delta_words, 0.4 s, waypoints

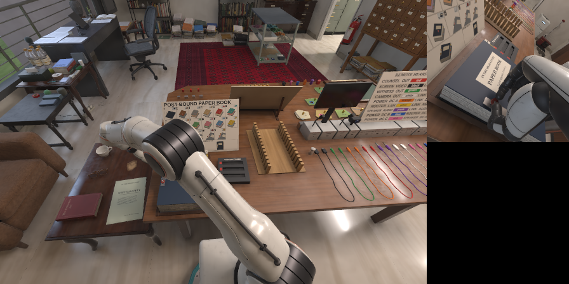R -236 712 491, 0 100 0, 100 0 5, 0, tips 25 51 155, 26 81 157, 9 62 96, -14 59 85, -30 57 77. Base. Camera 802, 0 73 68, 100 0 0

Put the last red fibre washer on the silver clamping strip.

R down 9t500502499i500497499m500500500r500500499l500500500
